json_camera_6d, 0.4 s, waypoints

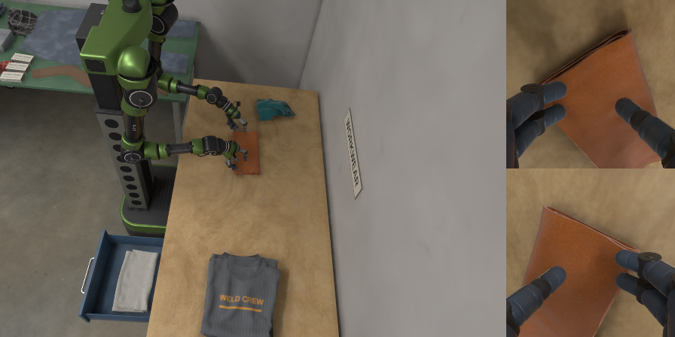R -69 -30 1912, 34 53 78, -82 58 -4, 44, tips 0 -31 145, 12 30 146, -12 30 146. L -72 -220 2041, 32 64 70, 81 20 -56, 44, tips 0 31 145, 12 -30 146, -12 -30 146. Base. Camera 2432, 10 -56 -82
{"right": {"position": [-0.069, -0.030, 1.912], "rotation": [0.470, 0.620, -0.628, -0.816, 0.577, -0.041], "gripper": 0.044, "thumb": [0.000, -0.031, 0.145], "index": [0.012, 0.030, 0.146], "middle": [-0.012, 0.030, 0.146]}, "left": {"position": [-0.072, -0.220, 2.041], "rotation": [0.496, -0.744, 0.448, 0.806, 0.202, -0.557], "gripper": 0.044, "thumb": [0.000, 0.031, 0.145], "index": [0.012, -0.030, 0.146], "middle": [-0.012, -0.030, 0.146]}, "base": [0.000, 0.000, 0.000]}

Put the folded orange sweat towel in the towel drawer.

{"right": {"position": [0.013, -0.028, 1.936], "rotation": [0.509, 0.708, -0.490, -0.854, 0.343, -0.391], "gripper": 0.044, "thumb": [0.000, -0.031, 0.145], "index": [0.012, 0.031, 0.146], "middle": [-0.012, 0.030, 0.146]}, "left": {"position": [0.007, -0.201, 2.053], "rotation": [0.460, -0.713, 0.529, 0.881, 0.443, -0.168], "gripper": 0.044, "thumb": [0.000, 0.032, 0.145], "index": [0.012, -0.030, 0.147], "middle": [-0.012, -0.031, 0.147]}, "base": [0.000, 0.000, 0.000]}
